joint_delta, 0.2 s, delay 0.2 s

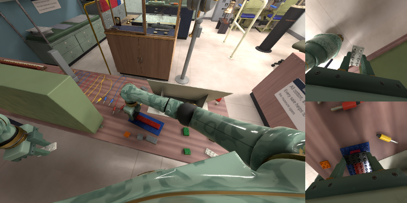R joints 53 -3 -62 60 76 -110 38, 484 17 41, 0 0 -100, 76 -65 -1, 63. L joints 28 83 -40 123 104 -95 -8, 332 402 150, 0 0 -100, 96 27 0, 31. Torso joints 385. Base. Camera 124 -17 614, 60 -14 -79, -23 -97 0

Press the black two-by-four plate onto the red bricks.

R496495497477484527478490 L501497500497501496500470 B500500500
